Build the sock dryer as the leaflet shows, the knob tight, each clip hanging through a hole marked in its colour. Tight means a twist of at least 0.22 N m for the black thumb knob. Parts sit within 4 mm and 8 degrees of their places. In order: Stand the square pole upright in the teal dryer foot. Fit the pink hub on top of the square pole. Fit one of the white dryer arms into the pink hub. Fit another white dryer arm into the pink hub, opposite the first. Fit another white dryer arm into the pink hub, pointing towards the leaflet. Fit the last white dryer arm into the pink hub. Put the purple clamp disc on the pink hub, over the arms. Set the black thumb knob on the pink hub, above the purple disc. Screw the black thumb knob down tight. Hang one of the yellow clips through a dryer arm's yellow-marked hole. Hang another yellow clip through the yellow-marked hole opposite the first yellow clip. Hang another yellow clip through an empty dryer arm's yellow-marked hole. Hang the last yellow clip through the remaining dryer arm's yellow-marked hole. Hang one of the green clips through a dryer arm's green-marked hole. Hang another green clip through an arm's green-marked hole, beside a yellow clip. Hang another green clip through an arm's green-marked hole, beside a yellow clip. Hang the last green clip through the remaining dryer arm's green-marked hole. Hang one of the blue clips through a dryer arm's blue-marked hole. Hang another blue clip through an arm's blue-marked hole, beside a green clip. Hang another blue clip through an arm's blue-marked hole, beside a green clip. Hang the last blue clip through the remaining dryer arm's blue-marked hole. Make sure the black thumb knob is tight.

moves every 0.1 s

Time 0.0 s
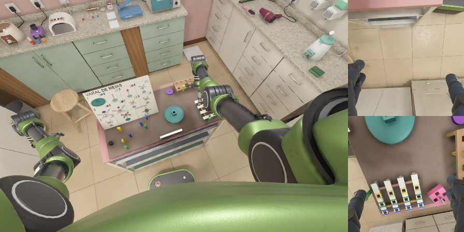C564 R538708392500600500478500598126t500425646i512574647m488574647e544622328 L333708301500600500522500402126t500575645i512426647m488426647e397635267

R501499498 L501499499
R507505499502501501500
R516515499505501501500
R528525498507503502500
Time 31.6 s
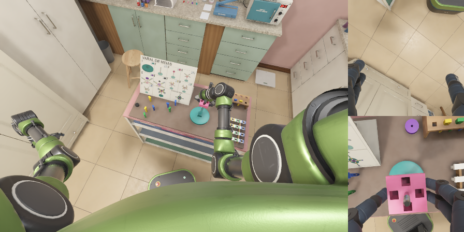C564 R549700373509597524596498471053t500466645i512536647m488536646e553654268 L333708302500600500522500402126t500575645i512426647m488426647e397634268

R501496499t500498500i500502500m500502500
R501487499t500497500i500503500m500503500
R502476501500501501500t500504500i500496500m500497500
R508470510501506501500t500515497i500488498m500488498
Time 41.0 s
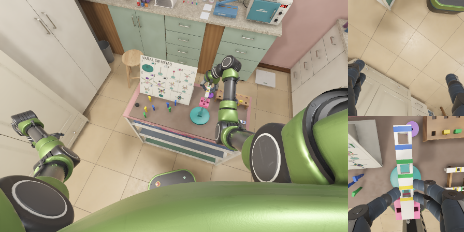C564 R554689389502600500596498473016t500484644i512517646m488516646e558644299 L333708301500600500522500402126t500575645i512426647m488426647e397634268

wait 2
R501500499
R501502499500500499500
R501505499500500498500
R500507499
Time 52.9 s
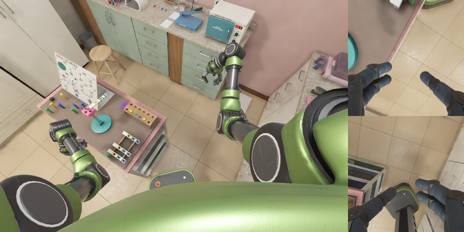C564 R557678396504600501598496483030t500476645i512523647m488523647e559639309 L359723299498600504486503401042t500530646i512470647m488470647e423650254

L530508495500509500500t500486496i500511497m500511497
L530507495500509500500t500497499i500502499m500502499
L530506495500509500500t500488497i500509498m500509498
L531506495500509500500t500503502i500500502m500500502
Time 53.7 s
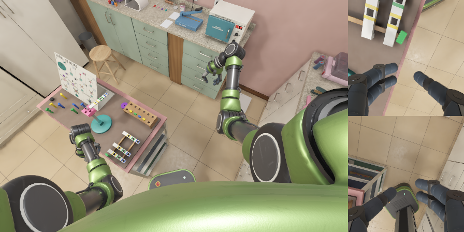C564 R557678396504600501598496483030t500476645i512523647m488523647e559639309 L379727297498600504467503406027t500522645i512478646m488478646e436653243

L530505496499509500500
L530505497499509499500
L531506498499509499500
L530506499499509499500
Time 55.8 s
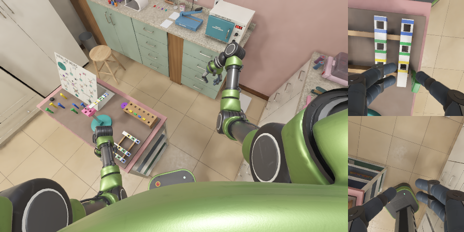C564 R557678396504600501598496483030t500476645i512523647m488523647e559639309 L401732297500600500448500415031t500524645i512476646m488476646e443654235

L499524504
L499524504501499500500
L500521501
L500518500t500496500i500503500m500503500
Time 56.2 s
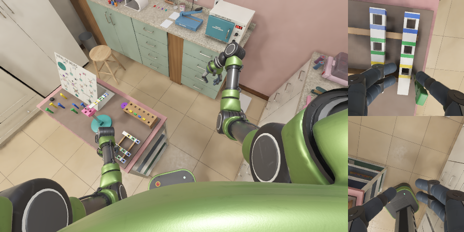C564 R557678396504600501598496483030t500476645i512523647m488523647e559639309 L400739298500600500449500414031t500524645i512476646m488476646e441654238

L500513499t500495500i500504500m500504500
L500508499
L500504499t500495500i500504500m500504500
Lt500495500i500504500m500504500
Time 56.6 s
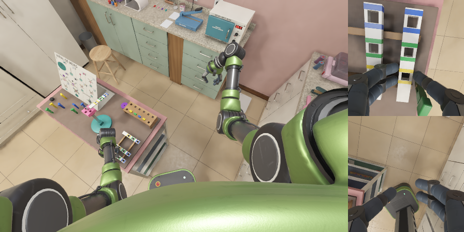C564 R557678396504600501598496483030t500476645i512523647m488523647e559639309 L400743298500600500449500414022t500519645i512480646m488480646e441654239

L500501499t500495500
L500500499500501500500t500499500i500499500m500499500
L500500499500502500500t500491496i500506498m500506498
Lt500481491i500514495m500514495
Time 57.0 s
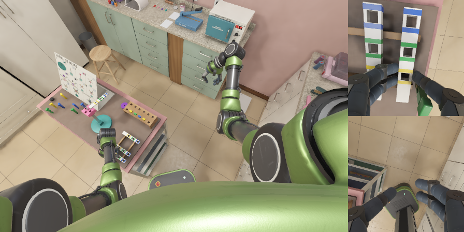C564 R557678396504600501598496483030t500476645i512523647m488523647e559639309 L400743298500600500448500415018t500516645i512481646m488481646e441654239

L500500499500502500500t500475487i500520492m500520492
L500499499500502500500t500477488i500520492m500520492
L500491499t500478489m500521492
L500483499
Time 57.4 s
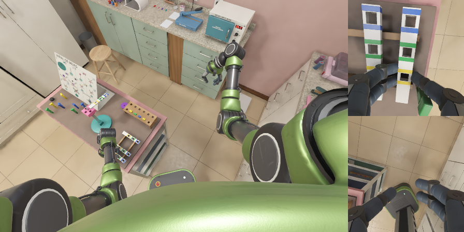C564 R557678396504600501598496483030t500476645i512523647m488523647e559639309 L400743298500600500446500416016t500514644i512482646m488481646e441654239

L500476499
L500474499500499500500
L500481499
L500489499
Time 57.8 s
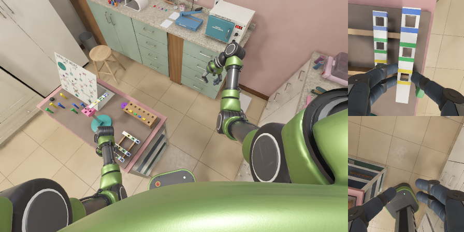C564 R557678396504600501598496483030t500476645i512523647m488523647e559639309 L400736298500600500447500415016t500515644i512482646m488482646e442654237

hold
hold
hold
L497488505502506498500
L494477512503512497500
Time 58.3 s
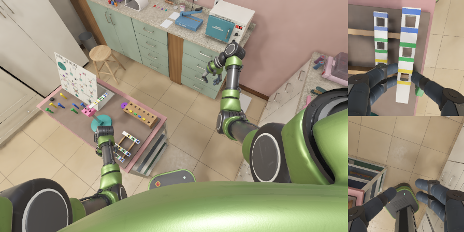C564 R557678396504600501598496483030t500476645i512523647m488523647e559639309 L400734298500600500446500416016t500515644i512482646m488482646e442654236

L490466518504518496500
L486462520504522496500
L480462519504524496500
L475463517504524497500
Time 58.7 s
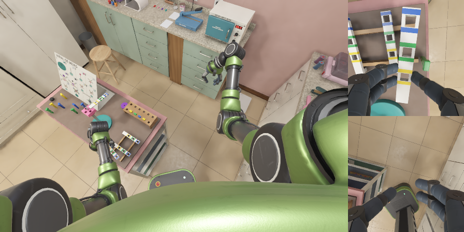C564 R557678396504600501598496483030t500476645i512523647m488523647e559639309 L396723305505600504429507429015t500515644i512482646m488482646e442654237

L470466515503525497500t500479490i500521491m500521491
L466467515502525498500
L463469515502525499500
L461470516502525500500
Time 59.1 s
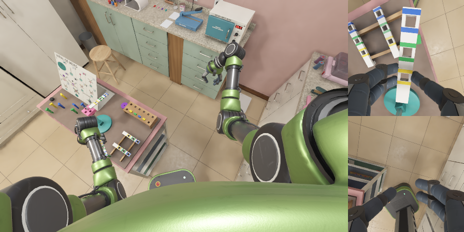C564 R557678396504600501598496483030t500476645i512523647m488523647e559639309 L387713310510599505413511451015t500515644i512482646m488482646e439654240

L460470517501525501500
L460470518501525502500
L462470520501524502500
L465470522501524502500
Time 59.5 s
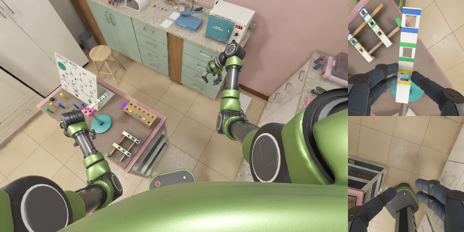C564 R557678396504600501598496483030t500476645i512523647m488523647e559639309 L374703316510599504403511477015t500515644i512482646m488482646e434653247

L468471524501525503500
L471471526501525503500
L475472528501525503500
L479473530501525503500
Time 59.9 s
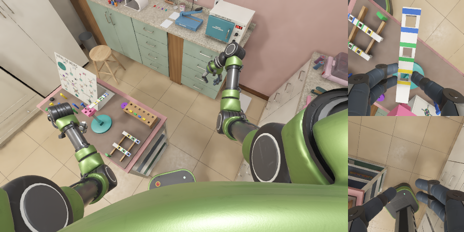C564 R557678396504600501598496483030t500476645i512523647m488523647e559639308 L365696323509600502400509501015t500515644i512482646m488482646e428651254

L483476531501525503500
L486480531501524504500t500480491
L489485532501524503500
L492491532500524503500
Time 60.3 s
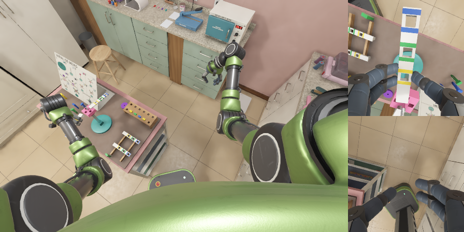C564 R557678396504600501598496483030t500476645i512523647m488523647e559639308 L359688334505600500405505531016t500515644i512482646m488482646e423648260

L495498529500522502500
L497502524500519502500
L499503516500513501500
hold
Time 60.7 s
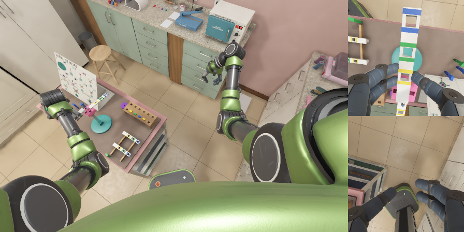C564 R557678396504600501598496483030t500476645i512523647m488523647e559639308 L358688343503600499414503551016t500515644i512482646m488482646e421646265

hold
L500499499
hold
hold
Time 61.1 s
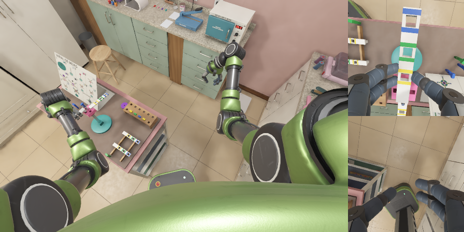C564 R557678396504600501598496483030t500476645i512523647m488523647e559639308 L358688344503600498415503553016t500515644i512482646m488482646e421646265

L499500499
L499502498
L498504498500499499500
L498505498
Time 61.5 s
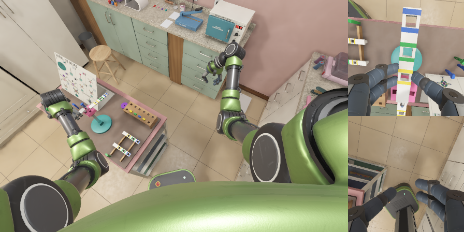C564 R557678396504600501598496483030t500476645i512523647m488523647e559639308 L357689343503600498415504553016t500515644i512482646m488482646e420646265

L498506498
L499506498
L500506498
L500505497
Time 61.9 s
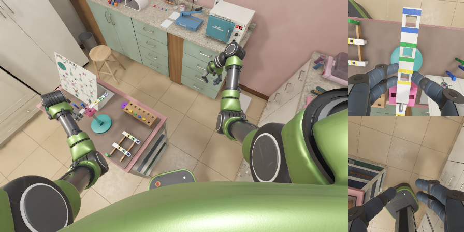C564 R557678396504600501598496483030t500476645i512523647m488523647e559639308 L357691343504600498415504552016t500515644i512482646m488482646e420646265

L499505497
L498505496
L498505496
L498505495
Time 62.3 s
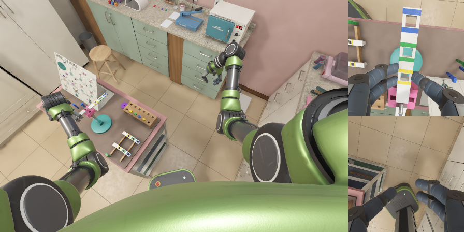C564 R557678396504600501598496483030t500476645i512523647m488523647e559639308 L356693342504600499415504552016t500515644i512482646m488482646e420646265

L498505495
L498505495
L498505496
L499505497
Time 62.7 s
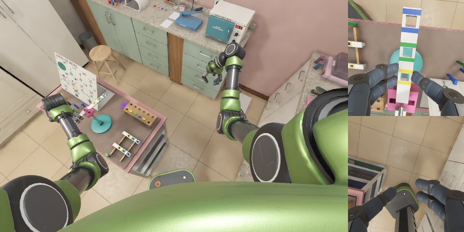C564 R557678396504600501598496483030t500476645i512523647m488523647e559639308 L355695341504600498415504552016t500515644i512482646m488482646e420646264

L500505498
hold
hold
hold
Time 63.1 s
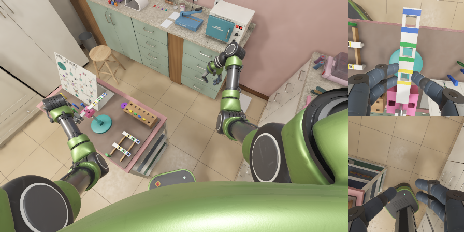C564 R557678396504600501598496483030t500476645i512523647m488523647e559639308 L355696341504600499415504552016t500515644i512482646m488482646e420646264

hold
L500499499t500490496i500511496m500511496
L500498499t500499500i500501500m500501500
Lt500501500i500499500m500499500
L500495499t500502500i500497500m500497500
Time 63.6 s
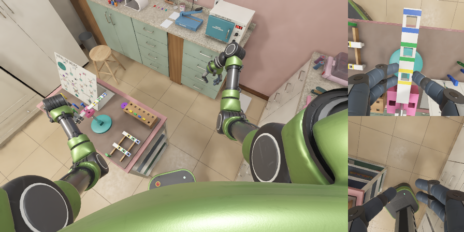C564 R557678396504600501598496483030t500476645i512523647m488523647e559639308 L355696341504600498415504552018t500517645i512482646m488481646e420646264

L502486498500498500500t500503500i500496500m500496500
L505476496499495500500
L511473493499489500500t500504500
L518477489498483500500t500504500
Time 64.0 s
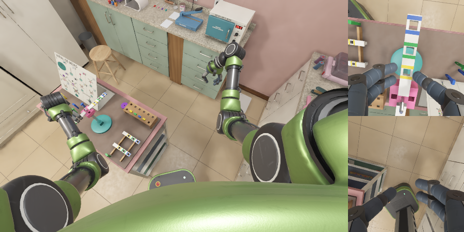C564 R557678396504600501598496483030t500476645i512523647m488523647e559639308 L357690340504600498413504548025t500520645i512478646m488477646e421646264

L525487487497478500500
L529496485497476500500t500503500
L531505485497476500500i500499500
L531513484497476500500
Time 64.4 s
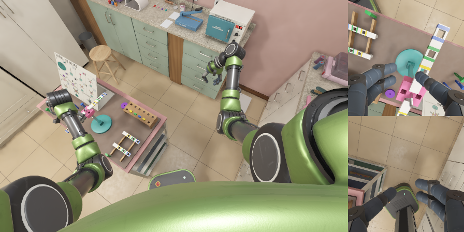C564 R557678396504600501598496483030t500476645i512523647m488523647e559639308 L365688336505600497403505525029t500524645i512477646m488477646e425648262

L530519485496476499500
L527525485496475498500
L524529485495475498500
L521531486495476498500
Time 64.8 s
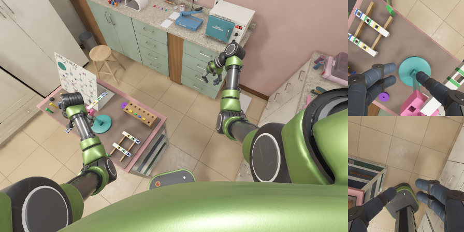C564 R557678396504600501598496483030t500476645i512523647m488523647e559639308 L374695332507600494400507498030t500524645i512476646m488477646e429649260

L518532486495476498500
L515533486495476498500
L513533486496476498500
L513532487496476498500
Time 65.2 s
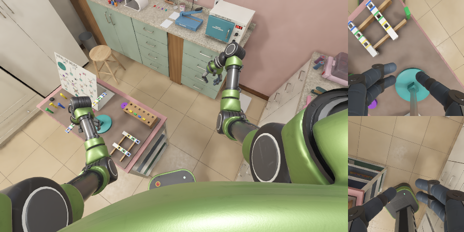C564 R557678396504600501598496483030t500476645i512523647m488523647e559639308 L379706328511599491404508472030t500524645i512476646m488477646e429649260

L513531487496476499500
L514530488497475499500
L516529487497475500500
L520528486498475501500
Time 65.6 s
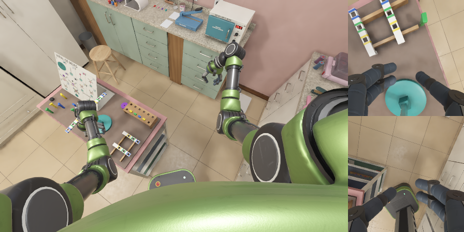C564 R557678396504600501598496483030t500476645i512523647m488523647e559639308 L384716324515599491416508447030t500524645i512476646m488477646e429649261

L526528484499476503500
L532529481500477505500
L540529475502478508500
L546527470503479510500
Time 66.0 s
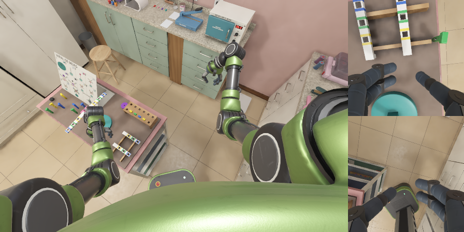C564 R557678396504600501598496483030t500476645i512523647m488523647e559639308 L393725319512599494432504427030t500524645i512476646m488477646e433650257

L546522467504482511500
L541517469504486510500
L528510477503491507500
hold
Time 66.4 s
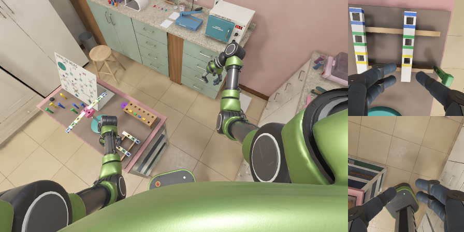C564 R557678396504600501598496483030t500476645i512523647m488523647e559639309 L406731310501600499446500416030t500524645i512476646m488477646e440654245

hold
hold
hold
hold
